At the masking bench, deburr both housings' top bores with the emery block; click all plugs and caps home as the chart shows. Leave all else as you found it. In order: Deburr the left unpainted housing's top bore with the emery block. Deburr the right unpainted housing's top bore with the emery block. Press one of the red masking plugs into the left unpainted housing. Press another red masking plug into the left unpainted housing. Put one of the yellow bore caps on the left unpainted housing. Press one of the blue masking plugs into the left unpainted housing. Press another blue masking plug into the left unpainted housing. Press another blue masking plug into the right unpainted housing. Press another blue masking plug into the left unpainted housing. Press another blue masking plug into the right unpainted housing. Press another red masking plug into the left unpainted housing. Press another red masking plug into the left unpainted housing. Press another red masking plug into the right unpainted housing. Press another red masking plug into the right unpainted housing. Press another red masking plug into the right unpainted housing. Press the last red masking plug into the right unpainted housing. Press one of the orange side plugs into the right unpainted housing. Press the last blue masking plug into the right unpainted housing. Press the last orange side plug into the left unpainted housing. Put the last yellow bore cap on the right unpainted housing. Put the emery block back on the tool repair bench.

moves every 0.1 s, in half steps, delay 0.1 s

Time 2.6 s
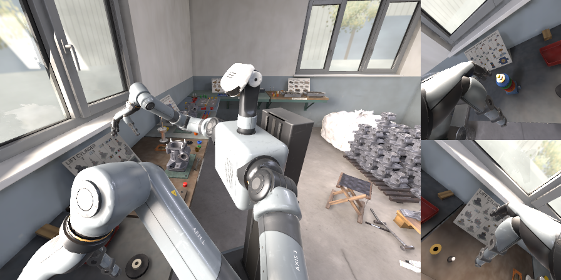C527 R391592447500600500400500506096t517487622i529606623m506607625r482607621e461600500 L438593290501600499596500529096t517513622i529394623m506393625r482393621e526604269

L493494512e497486498
Le500498500
hold
hold
B505500500
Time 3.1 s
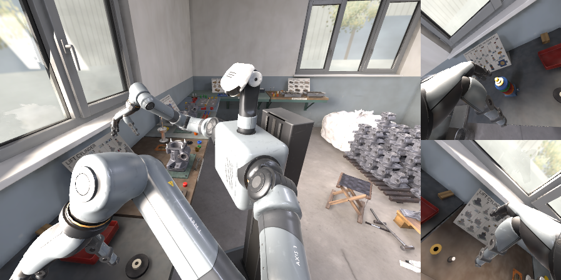C527 R391592446500600500400500506096t517487622i529606623m506607625r482607621e461600500 L437592293500600500596500529096t517513622i529394623m506393625r482393621e526598268

B517500500
B533500500
B545500500
B551500500
B550500499
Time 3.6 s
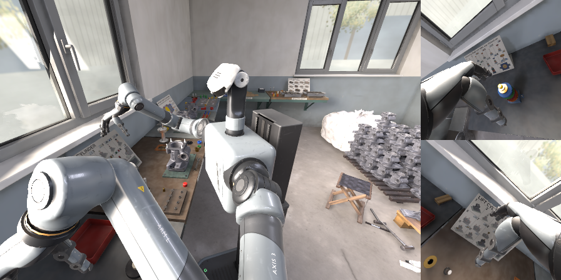C527 R373592441500600500400500506096t517487622i529606623m506607625r482607621e444600495 L419592288500600500596500529096t517513622i529394623m506393625r482393621e508598262

B541500499
B527500500
B511500502
B502500512
B499500530
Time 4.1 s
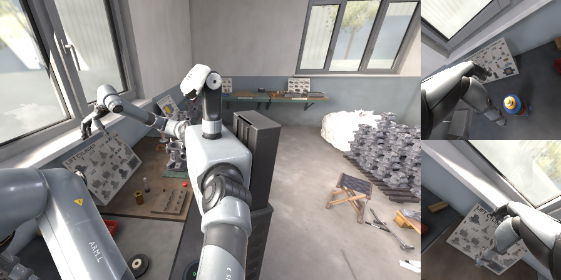C527 R361592437501600500400501505096t517487622i529606623m506607625r482607621e431600491 L408592283500600500596500530096t517513622i529394623m506393625r482393621e497598259

R502498497 L504498498 B499500548
R496502491 L500502493 B500500558
L500504493 B500500555
B500500544
B500500526
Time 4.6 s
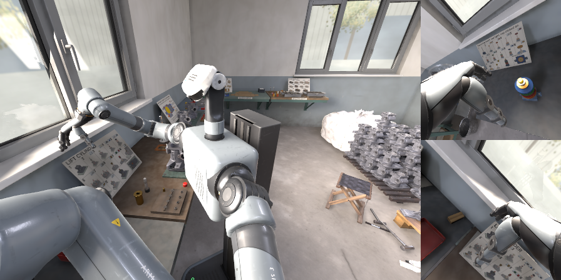C527 R355592407500600501401501486096t517487622i529606623m506607625r482607621e413600474 L430592265500600500588500547096t517513622i529394623m506393625r482393621e522598258

L500496507
R498502508 L494498506
hold
R500500500
hold
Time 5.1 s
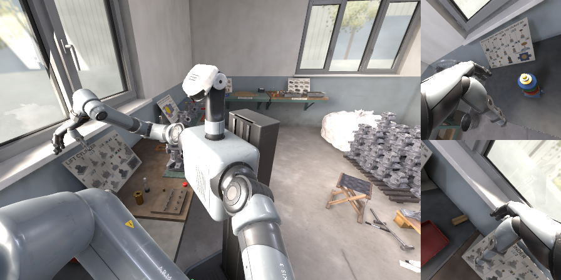C527 R355592406500600500401500485096t517487622i529606623m506607625r482607621e413600473 L431592265500600500588500548096t517513622i529394623m506393625r482393621e523598258

hold
L502500501
hold
hold
hold
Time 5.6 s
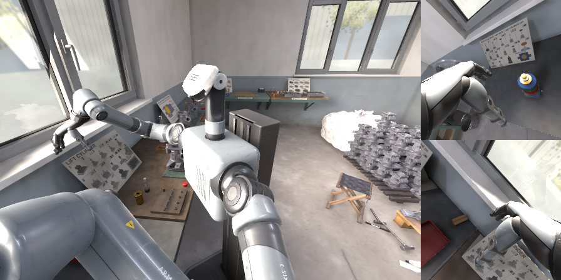C527 R355592406500600500401500485096t517487622i529606623m506607625r482607621e413600473 L431592265500600500588500548096t517513622i529394623m506393625r482393621e524598258

R497518493502494501500t500504501i500496501m500495500r500495500e509496512
R490540485502486501500t500510502i499490501m500489500r501490500e517492522
R486564477503478502500t500510501i499488501m500488500r501488500
R481582470504470505500t500512500i499488500m500488500r501488500
R479590466504466505500t500505500i500499500m500499500r500495500
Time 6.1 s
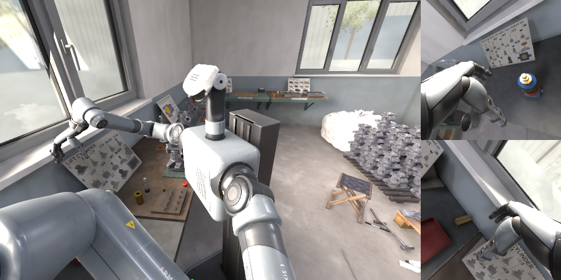C527 R352605401498600503405499470077t517499624i528592625m506594625r483593621e416602476 L432592265500600500588500548096t517513622i529394623m506393625r482393621e524598258

R477586465504464505500t500516501i500493501m500496500r500496500e510548492
R479582466504462505500t500503500i500500499m500499500e507544488
R477578469506462506500t500511500i500494500m500496500
R473576472506464506500t500496499i500501499
R472574473504464505500
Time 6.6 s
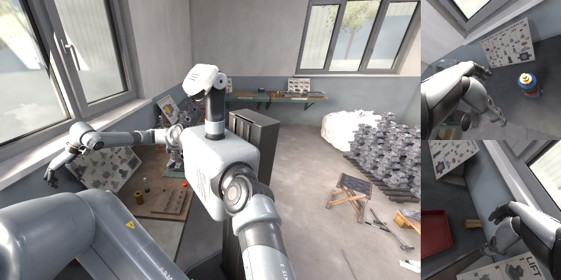C527 R346627392493599507421498439062t517511624i527588625m506590625r484589621e417612473 L432592265500600500588500548096t517513622i529394623m506393625r482393621e524598258

R470574472503462507500i500501500
R469574474503462507500t500497500
R466576475504464505500
R462576477506464506500
R461582476506462506500
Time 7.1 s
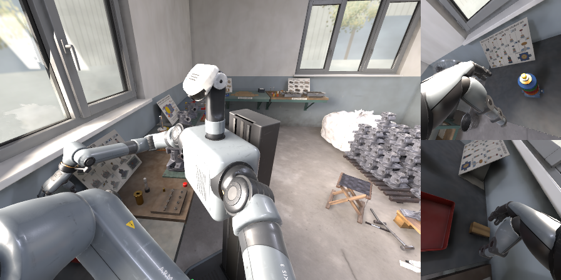C527 R336647385485599507447498415068t517504623i527589625m506589625r484589621e415617467 L431592265500600500588500548096t517513622i529394623m506393625r482393621e524598258

R461584476504464505500
R462578477502470504500
R465568481502476504500
R467548489502486504500
R471528498501494503500
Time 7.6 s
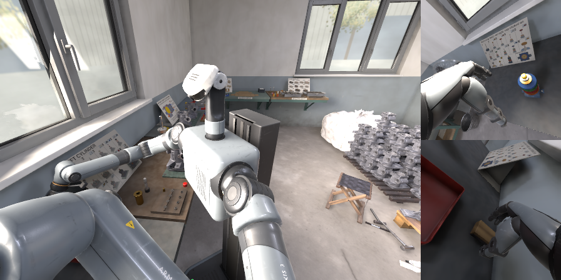C527 R326667380480598506470500405068t517504624i527589625m506589625r484589621e410621456 L431592265500600500588500548096t517513622i529394623m506393625r482393621e524598258

R485512502
R495502501
hold
hold
R495506490
R488512481
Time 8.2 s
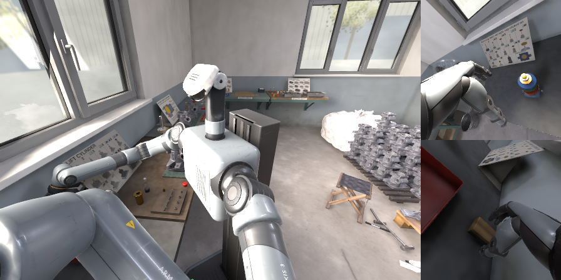C527 R324668380480598506470500404068t517504624i527589625m506589625r484589621e409621453 L431592265500600500588500548096t517513622i529394623m506393625r482393621e524598258

R487520476
R488526477
R493534484500498500500
R497534493
R502534501
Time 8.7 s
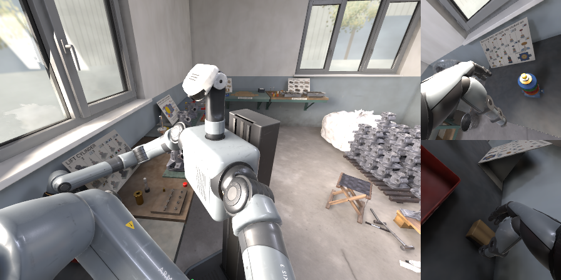C527 R321675374480598506471500404068t517504624i527589625m506589625r484589621e408623446 L431592265500600500588500548096t517513622i529394623m506393625r482393621e524598258

R501528503
R500516500
R500506500
hold
hold
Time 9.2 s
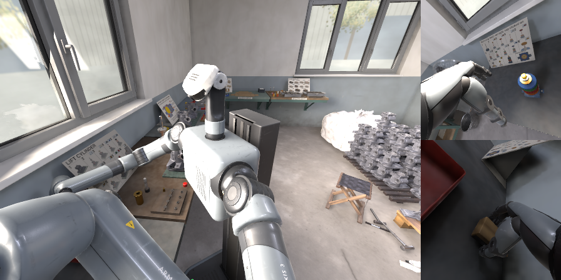C527 R321680375480598506471500404068t517504624i527589625m506589625r484589621e408624445 L431592265500600500588500548096t517513622i529394623m506393625r482393621e524598258

hold
hold
hold
R499498502
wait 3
Rt500505500i500495500m500495500r500495500
hold
Rt500505500i500495500m500495500r500495500
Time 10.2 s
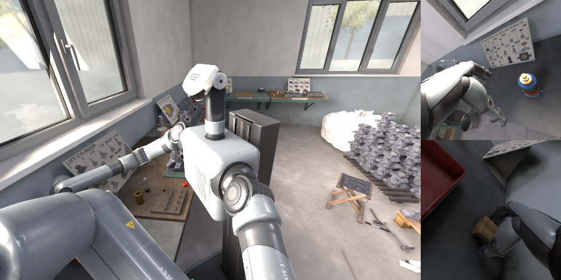C527 R321680375480598506471500404063t517507624i527586625m506587625r484587621e408624445 L431592265500600500588500548096t517513622i529394623m506393625r482393621e524598258

Rt500505500i500495500m500495500r500495500
Rt500505500i500495500m500495500r500495500
Rt500504500i500495500m500495500r500495500
Rt500504500i500495500m500495500r500495500
Rt500504500i500495500m500495500r500495500
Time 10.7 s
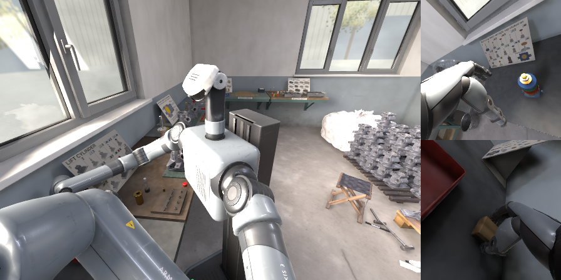C527 R321680375480598506471500404049t517513624i526578625m506579625r485579621e408624445 L431592265500600500588500548096t517513622i529394623m506393625r482393621e524598258

Rt500504500i500495500m500495500r500495500
Rt500501500i500499500m500499500r501494500
Rt501513498i500494499m500497499r500498500
Rt502526495i499488497m500494498r500497499
Rt502534491i499483496m500492497r500495499
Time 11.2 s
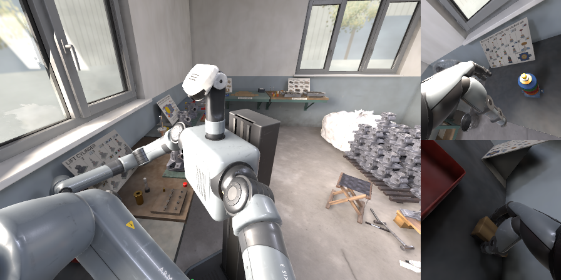C527 R321680375480598506471500404044t517515623i526575625m506575625r485575621e408624445 L431592265500600500588500548096t517513622i529394623m506393625r482393621e524598258

hold
Rt502534491i498481496m500490498
Rt503533491
hold
Rm500490497
hold
R505490499
R513472498
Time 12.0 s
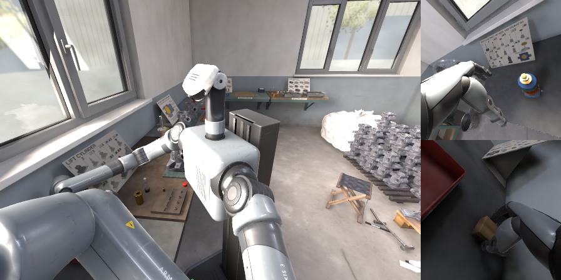C527 R321680375480598506471500404042t517516623i526575625m506575625r485575621e408624446 L431592265500600500588500548096t517513622i529394623m506393625r482393621e524598258

R518456501500502500500
R521446504500504500500
R524438510498510499500
R528426519497518498500
R530416528496526495500
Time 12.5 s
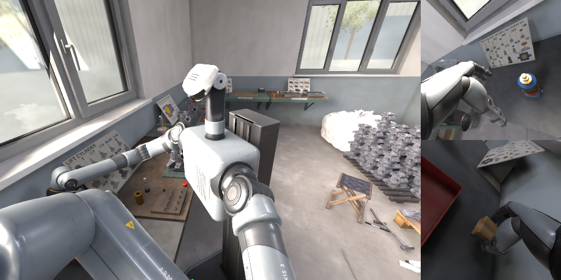C527 R327665377481598506464499407042t517516623i526575625m506575625r485575621e411622455 L431592265500600500588500548096t517513622i529394623m506393625r482393621e524598258

R532410531496532495500
R534408532496536495500
R534414532494538494500
R531416533494538494500
R530418532494538494500
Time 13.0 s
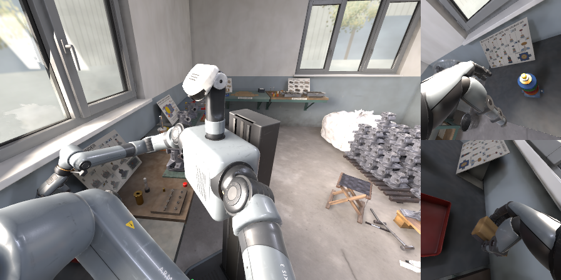C527 R337641386487599506436497424042t517516623i526575625m506575625r485574621e415617467 L431592265500600500588500548096t517513622i529394623m506393625r482393621e524598258

R530418532494538494500
R531420533496536495500
R531418533496536495500
R530418532494538494500
R531416533495538492500
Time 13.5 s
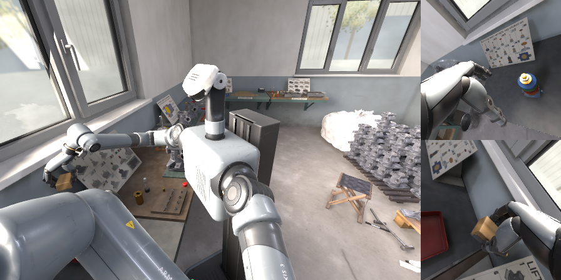C527 R344622393493600504415496447042t517516623i526575625m506575625r485574621e416612472 L431592265500600500588500548096t517513622i529394623m506393625r482393621e524598258

R532412536495536492500
R530410535496536495500
R531406538496534495500e489452507
R527416533496528495500e495438516
R520436524498520496500e502436520
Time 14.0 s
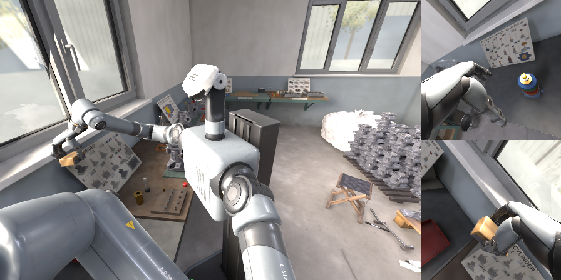C527 R353598403498600501403498478042t517516623i526575625m506575625r485574621e414603474 L431592265500600500588500548096t517513622i529394623m506393625r482393621e524598258

R512462514499512497500e507452519
R505482508
hold
hold
R500500500
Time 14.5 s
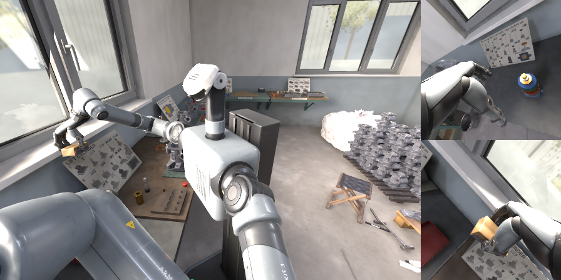C527 R355591406500600500401500485042t517516623i526575625m506575625r485574621e415593477 L431592265500600500588500548096t517513622i529394623m506393625r482393621e524598258

B500500499
B500500495
B500500490
B500500484
B500500479
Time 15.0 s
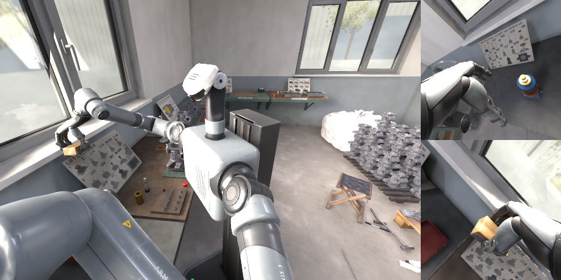C527 R355591409500600500401500487042t517516623i526575625m506575625r485574621e417593479 L428592267500600500589500546096t517513622i529394623m506393625r482393621e521598258

L499500502 B500500475
R501498503 B500500470
B500500466
B500500461
B500500458
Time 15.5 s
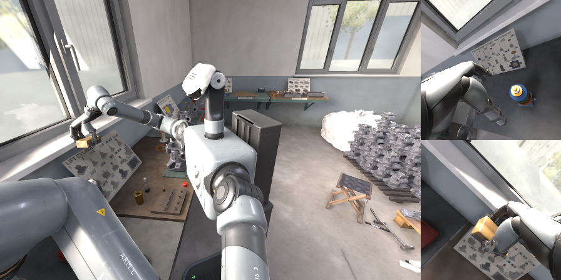C527 R358591425500600500400500498042t517516623i526575625m506575625r485574621e426594487 L416592276500600500593500537096t517513622i529394623m506393625r482393621e509598258

L499498502 B500500453
B500500449
R502500501 B500500444
B500500441
L502500501 B500500437
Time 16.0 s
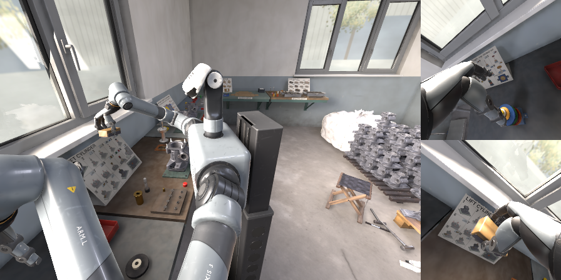C527 R370592457500600500402500519042t517516623i526575625m506575625r485574621e450594504 L394592299500600500599500516096t517513622i529394623m506393625r482393621e479598262

R502498501 B500500433
B500500430
R501498503500502500500 L501500503 B500500427
B500500425
B500500422
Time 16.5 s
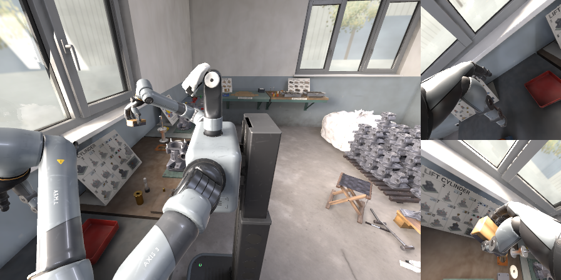C527 R393591493500600500411500545042t517516623i526575625m506575625r485574621e483594517 L375592334500600500599500490096t517513622i529394623m506393625r482393621e447598275

B500500420
B500500418
B500500416
R503500499 B500500415
B500500413
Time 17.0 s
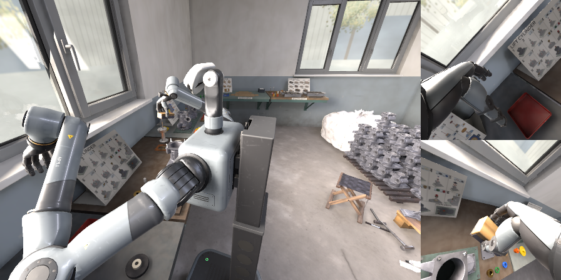C527 R425591521500600500426500567042t517516623i526575625m506575625r485574621e515594520 L365592373500600500593500463096t517513622i529394623m506393625r482393621e422598294

B500500412
B500500412
B500500411
B500500412
B500500412
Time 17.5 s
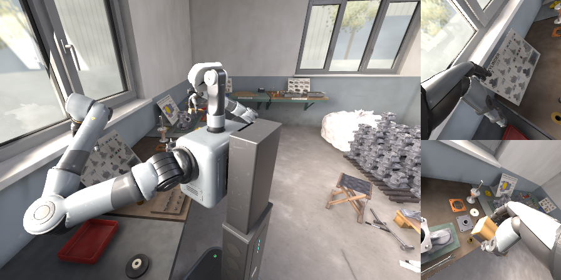C527 R473592542500600500452500588042t517516623i526575625m506575625r485574621e557594512 L368592421500600500576500435096t517513622i529394623m506393625r482393621e396598328

B500500413
B500500414
B500500415
B500500417
B500500418
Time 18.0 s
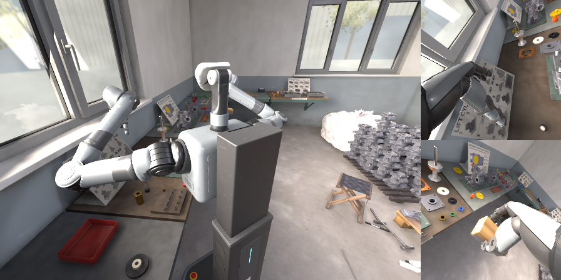C527 R529592546500600500485500599042t517516623i526575625m506575625r485574621e600594486 L388592469500600500548500413096t517513622i529394623m506393625r482393621e382598377

B500500421
B500500423
B500500425
B500500428
B500500432
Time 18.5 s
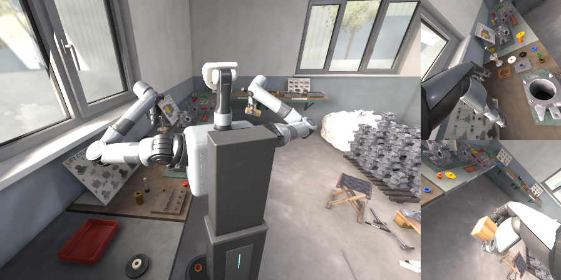C527 R573592535500600500514500599042t517516623i526575625m506575625r485574621e624594457 L416592501500600500522500402096t517513622i529394623m506393625r482393621e384598414

R498498499 B500500435
B500500439
B500500442
Rt504534491 L498500499 B500500446
B500500451
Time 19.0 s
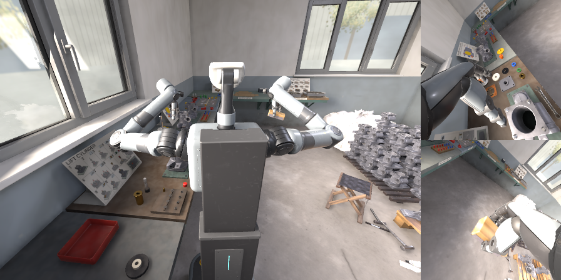C527 R604591517500600500536500593042t517516624i526575625m506575625r485574621e637594430 L444592520500600500499500400096t517513622i529394623m506393625r482393621e393598442

B500500455
R497498501 B500500459
B500500463
L498500499 B500500468
B500500473
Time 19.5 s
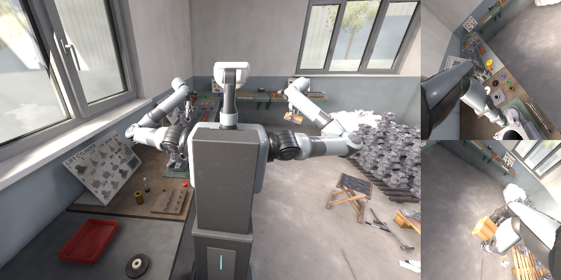C527 R621591504500600500548500587042t517516624i526575625m506575625r485574621e641593414 L463592528500600500485500401096t517513622i529394623m506393625r482393621e401598457

L498498499 B500500478
R497498501500498500500 B500500483
L496500500 B500500487
B500500493
hold
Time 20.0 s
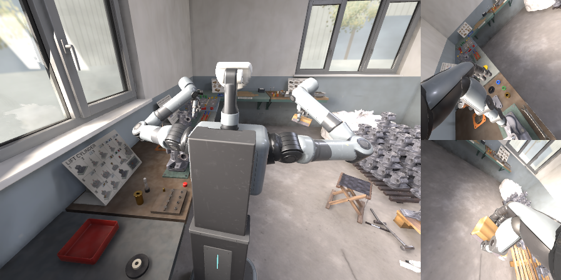C527 R629591496500600500554500584042t517516624i526575625m506575625r485574621e643594403 L473592531500600500478500402096t517513622i529394623m506393625r482393621e407598466

hold
B500500500
B501500500
B504500500
B508500500
B513500500
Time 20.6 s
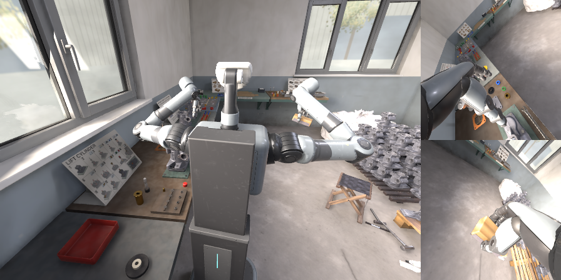C527 R629591497500600500554500584042t518516624i526575625m506575625r485574621e643594405 L473592532500600500478500402096t517513622i529394623m506393625r482393621e407598467

B518500500
B522500500
B525500500
B529500500
B533500500
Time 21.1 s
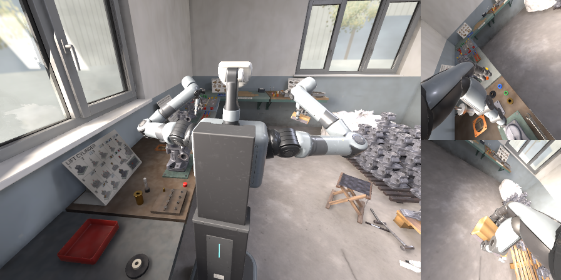C527 R632591509500600500554500584042t518516624i526575625m506575625r485574621e646594417 L476592544500600500478500402096t517513622i529394623m506393625r482393621e410598480

B537500500
B541500500
B545500500
B548500500
B551500500
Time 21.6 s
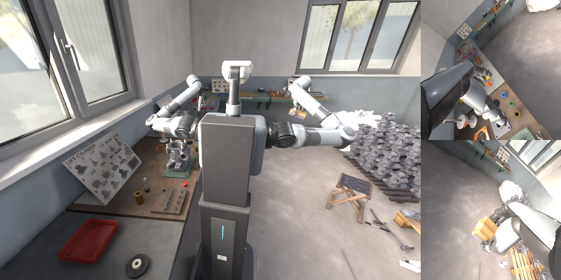C527 R637591531500600500554500584042t518516624i526575625m506575625r485574621e651594439 L481592567500600500478500402096t517513622i529394623m506393625r482393621e415598502

B554500500
B558500500
B560500500
B563500500
B565500499
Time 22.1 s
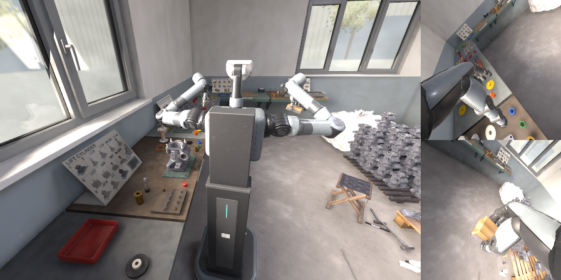C527 R644591562500600500554500584042t518516624i526575625m506575625r485574621e658594470 L488592597500600500478500402096t517513622i529394623m506393625r482393621e422598532

B567500499
B569500499
B571500500
B573500500
B573500500
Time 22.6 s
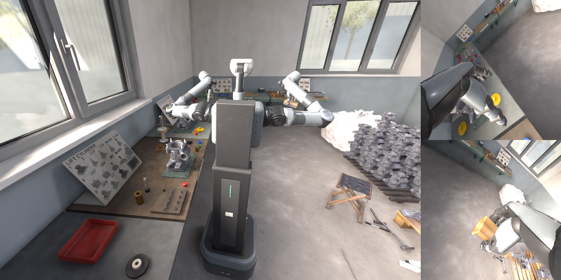C527 R652591595500600500554500584042t518516624i526575625m506575625r485574621e664594499 L495592630500600500478500402096t517513622i529394623m506393625r482393621e429598562

Rt502534491m500491498r500495498 B574500500
B576500500
B576500500
Rr500496499 B575500500
B576500499
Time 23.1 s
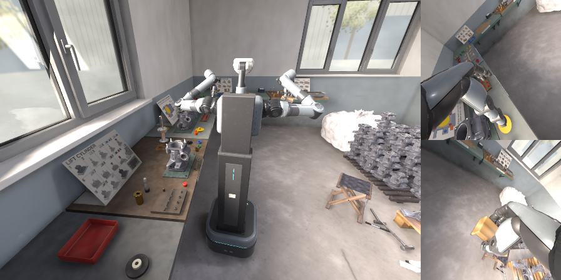C527 R661591635500600500554500584042t517516624i526575625m506575625r485575621e674594538 L505592670500600500478500402096t517513622i529394623m506393625r482393621e438598601

B576500499
B575500499
B574500500
B574500500
B572500500
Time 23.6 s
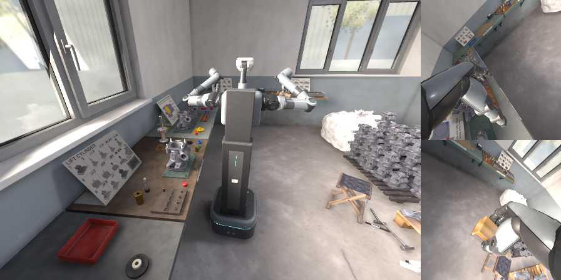C527 R671591678500600500554500584042t517516624i526575625m506575625r485575621e685594586 L515592714500600500478500403096t517513622i529394623m506393625r482393621e449598649

B571500500
B570500500
B568500500
B566500500
B563500500
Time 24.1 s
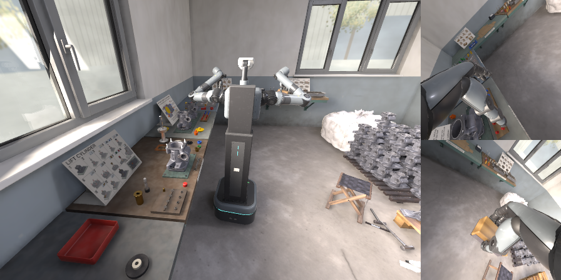C527 R679591711500600500554500584042t517516624i526575625m506575625r485575621e691594616 L523592748500600500478500403096t517513622i529394623m506393625r482393621e456598679

B561500499
B558500499
B556500500
B553500500
B549500500
